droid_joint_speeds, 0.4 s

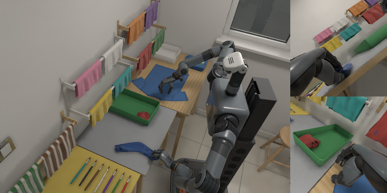R joints 98 131 -133 126 -85 21 -171, 389 -342 121, 0 26 -97, 100 -4 -1, 35, tips 17 21 123, 26 73 125, 6 73 125, -15 73 121. L joints 38 77 -106 109 -92 -63 156, 411 165 26, 67 -38 -64, -55 31 -77, 4, tips 17 -36 124, 24 -56 125, 6 -56 125, -13 -51 121. Torso joints 619. Base. Camera 465 1039 1346, 4 -73 -68, -99 -12 7

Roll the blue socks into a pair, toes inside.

[0.00, 0.01, 0.01, 0.00, 0.01, 0.01, -0.01, 0.63, 0.000, 0.000, 0.000, 0.000, 0.000, 0.000, 0.000, 0.000, 0.000, 0.000, 0.000, 0.000, 0.10, 0.12, -0.04, 0.16, 0.16, 0.24, -0.08, 1.00, 0.000, -0.004, -0.001, -0.003, 0.011, 0.000, 0.000, 0.012, 0.001, 0.000, 0.000, 0.000, -0.002, 0.000, 0.000, 0.000]
